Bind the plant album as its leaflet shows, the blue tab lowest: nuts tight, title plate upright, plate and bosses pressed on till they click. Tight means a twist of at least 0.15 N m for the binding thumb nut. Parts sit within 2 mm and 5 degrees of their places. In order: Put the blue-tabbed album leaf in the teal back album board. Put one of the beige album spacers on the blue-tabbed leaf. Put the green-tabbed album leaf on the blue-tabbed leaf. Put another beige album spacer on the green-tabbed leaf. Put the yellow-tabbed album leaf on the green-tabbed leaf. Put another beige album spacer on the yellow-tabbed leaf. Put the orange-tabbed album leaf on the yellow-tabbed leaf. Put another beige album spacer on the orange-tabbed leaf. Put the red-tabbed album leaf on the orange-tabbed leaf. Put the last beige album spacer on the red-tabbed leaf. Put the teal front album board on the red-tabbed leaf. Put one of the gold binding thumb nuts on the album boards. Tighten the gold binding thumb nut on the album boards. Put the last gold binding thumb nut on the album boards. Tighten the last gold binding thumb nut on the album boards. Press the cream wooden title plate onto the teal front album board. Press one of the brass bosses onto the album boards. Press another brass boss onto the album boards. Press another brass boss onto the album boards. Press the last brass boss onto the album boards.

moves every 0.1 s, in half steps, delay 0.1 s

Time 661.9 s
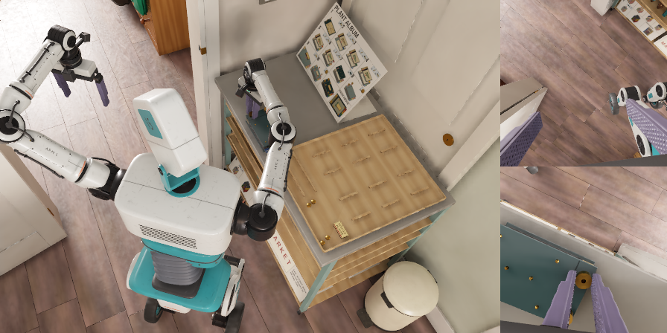C559 R517858532500600500449500586023e539793460 L376795493500600500597500475128e349742424

R500500500500610500500
R500500500500610500500
R500500500500610500500
R500500500500610500500
R500500500500610500500
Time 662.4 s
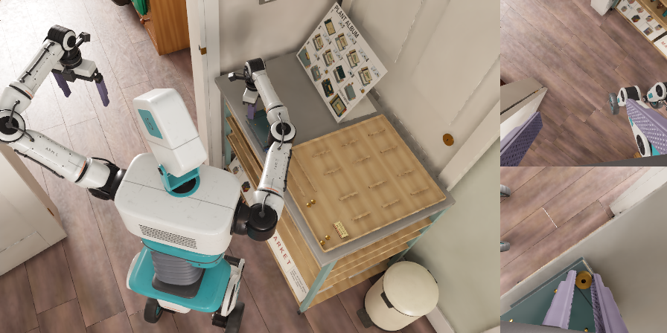C559 R517858532500600500549500587023e539793460 L376795493500600500597500475128e349742424

R500500500500608500500
R500500500500608500500
R500500500502610500500
R500500500502610500500
R500500500500610500500
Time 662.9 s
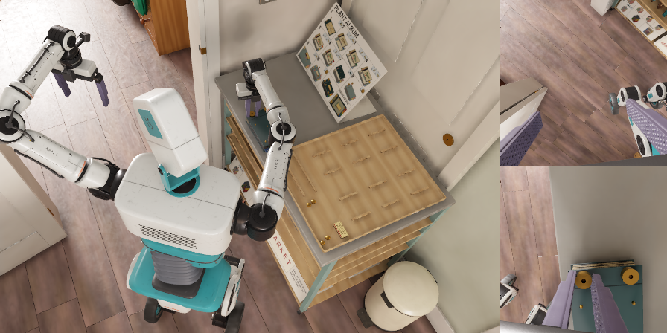C559 R517858532500600500600500502023e539793460 L376795493500600500597500475128e349742424

R500500500500610500500
R500500500500610502500
R500500500500608502500
R500500500500608500500
R500500500500610500500
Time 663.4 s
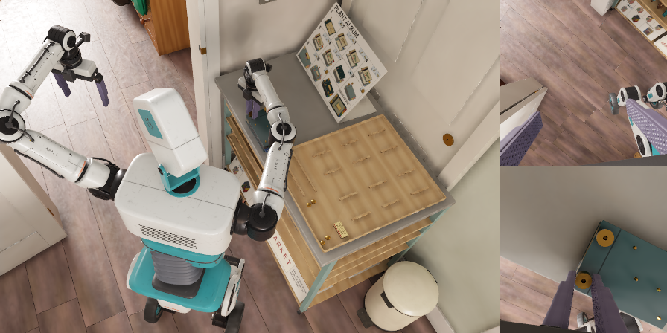C559 R517858532500600500552500415023e539794460 L376795493500600500597500475128e349742424

R500500500500610500500
R500500500500610500500
R500500500500610500500
R500500500500610500500
R500500500500608500500
